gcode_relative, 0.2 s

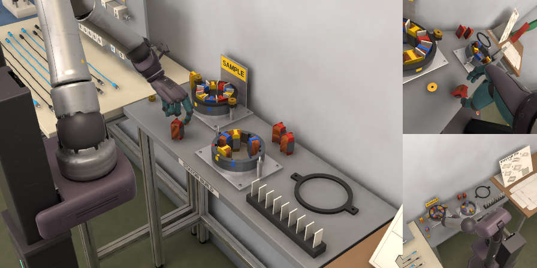R 415 152 936, 0 0 -100, 41 -91 0, 49, tips 15 15 124, 24 79 125, 6 79 125, -10 41 66, -21 39 59. Base. Camera -268 -969 1806, 46 67 -58, 81 -58 -2

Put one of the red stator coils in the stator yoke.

G91 G1 X-0.1 Y-0.1 Z-7.6
